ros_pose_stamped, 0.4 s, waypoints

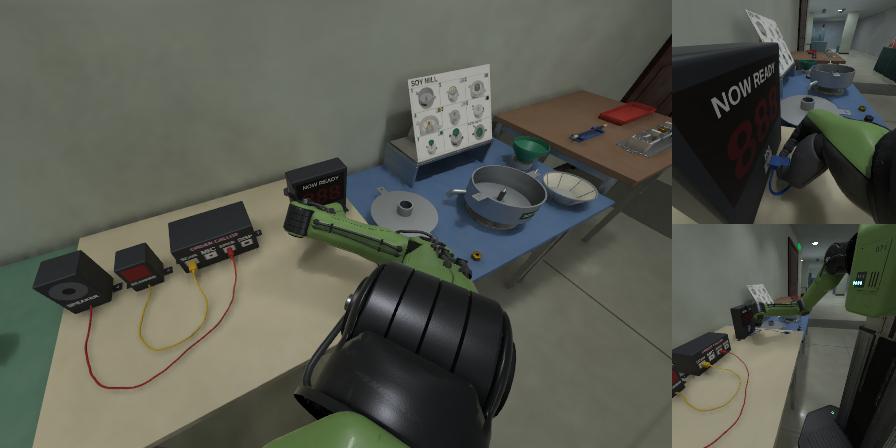R 399 -545 51, 44 -33 -84, -58 -81 2, 3, tips 11 35 123, 15 61 125, 7 45 63, -10 43 55. Base. Head -60 47. Camera 86 -67 624, 35 -60 -72, -87 -50 0
pose: {position: {x: 0.3992, y: -0.5447, z: 0.0506}, orientation: {x: 0.913, y: -0.291, z: 0.270, w: 0.097}}
gripper: {position: 0.0030}
thumb: {thumb_x: 0.0111, thumb_y: 0.0350, thumb_z: 0.1229}
index: {index_x: 0.0155, index_y: 0.0608, index_z: 0.1253}
middle: {middle_x: 0.0069, middle_y: 0.0451, middle_z: 0.0630}
ring: {ring_x: -0.0100, ring_y: 0.0429, ring_z: 0.0555}
base: {forward: 0.0000, left: 0.0000, turn_left: 0.000}
head: {pan: -1.048, tilt: 0.812}

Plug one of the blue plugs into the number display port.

pose: {position: {x: 0.4123, y: -0.5504, z: 0.0495}, orientation: {x: 0.913, y: -0.293, z: 0.270, w: 0.091}}
gripper: {position: 0.0000}
thumb: {thumb_x: 0.0194, thumb_y: 0.0677, thumb_z: 0.1071}
index: {index_x: 0.0226, index_y: 0.0251, index_z: 0.1062}
middle: {middle_x: 0.0069, middle_y: 0.0452, middle_z: 0.0632}
ring: {ring_x: -0.0101, ring_y: 0.0429, ring_z: 0.0554}
